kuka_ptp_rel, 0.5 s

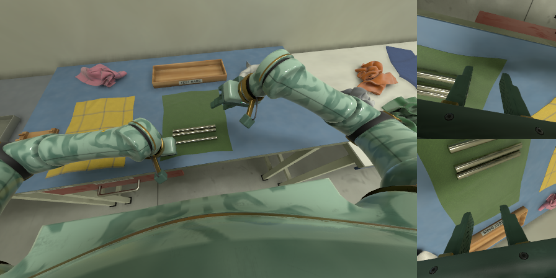R joints 52 43 -51 132 82 -95 99, 435 -97 1010, 40 45 -80, -12 89 44, 40. L joints 62 36 -84 135 88 -123 136, 336 115 906, 25 0 -97, 0 100 0, 40. Torso joints 349. Base. Camera 126 -10 1366, 47 -7 -88, -15 -99 0

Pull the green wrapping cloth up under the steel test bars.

R: PTP_REL {A1 10.92, A2 4.73, A3 -15.41, A4 5.87, A5 11.54, A6 -18.41, A7 17.68}
L: PTP_REL {A1 0.20, A2 0.00, A3 0.03, A4 0.09, A5 0.26, A6 -0.11, A7 0.15}
SET_torso({t1 -1.0})
